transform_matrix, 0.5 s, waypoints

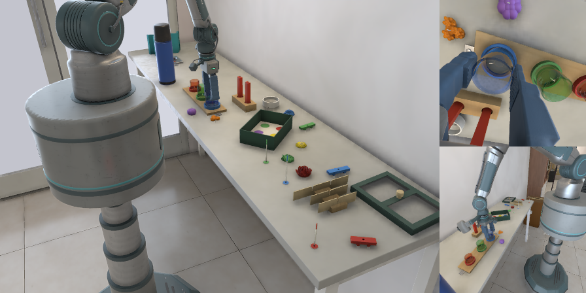R 444 403 60, 0 0 -100, -10 100 0, 56. Base. Camera 35 -1042 685, 25 82 -51, 95 -32 -4
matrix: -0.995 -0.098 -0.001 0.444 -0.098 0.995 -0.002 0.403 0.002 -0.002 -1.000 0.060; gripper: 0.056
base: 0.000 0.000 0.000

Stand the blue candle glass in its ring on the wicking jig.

matrix: -0.995 -0.098 -0.002 0.443 -0.098 0.995 -0.003 0.403 0.002 -0.003 -1.000 0.058; gripper: 0.067
